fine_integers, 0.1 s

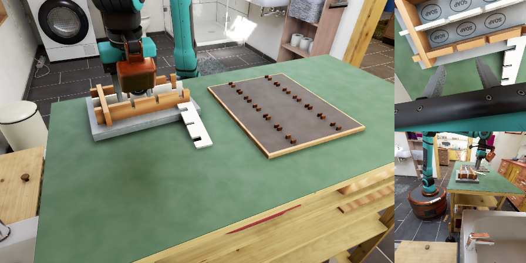R 751 -63 964, -7 -4 -100, -43 90 -1, 56. Base. Camera 1261 112 1253, -79 -4 -62, -5 100 0
75077,-6328,96350,6810,-29912,357,5644,0,0,0

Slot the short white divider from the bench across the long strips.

76353,1194,95845,6296,-29376,399,5644,-2,4,1
